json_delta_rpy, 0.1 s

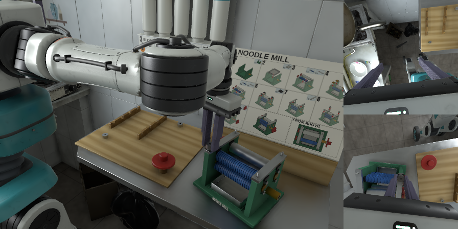R 318 -516 170, 0 0 -100, 34 94 0, 24. L 331 230 406, 0 0 -100, 0 -100 0, 128. Base. Camera -250 -695 578, 77 42 -47, 49 -87 2

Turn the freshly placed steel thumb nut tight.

{"right": {"rotation": {"roll": 0.0, "pitch": 0.0, "yaw": -12.5}, "grip": 0.10}}
